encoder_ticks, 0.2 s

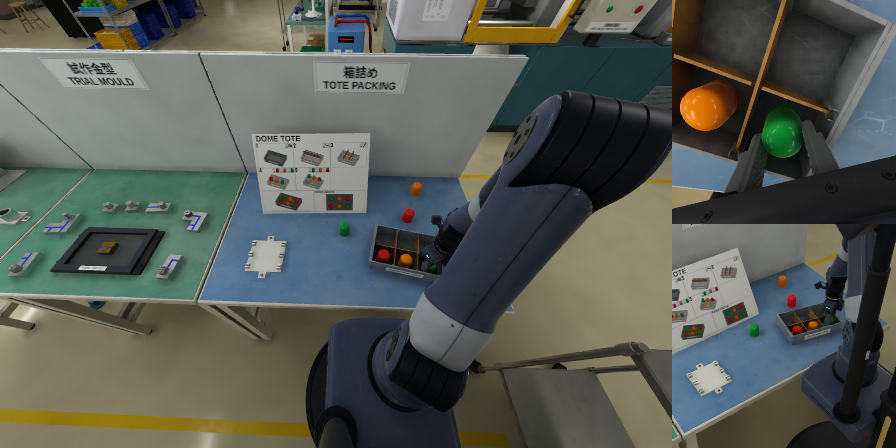R joints 26 33 116 0 31 -52, 349 -142 46, 0 0 -100, 43 -90 0, 38. Torso joints 497. Base. Camera 14 155 713, 59 2 -81, 3 -100 0
2348,2426,3366,2054,2399,1452,38,497,0,0,2048

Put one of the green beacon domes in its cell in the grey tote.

2348,2429,3365,2053,2396,1453,29,497,0,0,2048
